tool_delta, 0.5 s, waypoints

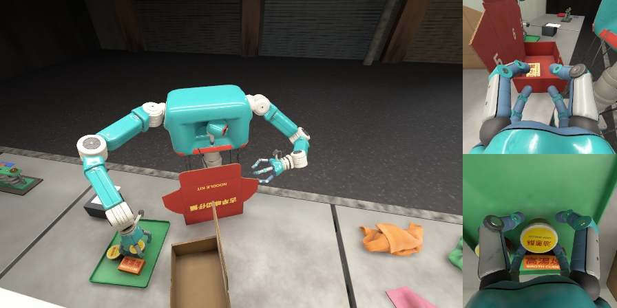R -388 815 423, 1 100 -1, 60 -2 -80, 67, tips 0 -40 123, 40 0 123, 0 40 123, -40 0 123. L 108 668 698, -95 22 -21, -30 -68 67, 44, tips 0 28 123, 29 0 123, 0 -29 123, -29 0 123. Base. Camera 1619, -1 62 78, 100 1 0

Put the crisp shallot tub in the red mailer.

R500501501500500500484t500509500i492500500m500492500r508500500 L500499500500500501499t500500500i499500500m500501500r499500500 B499500500
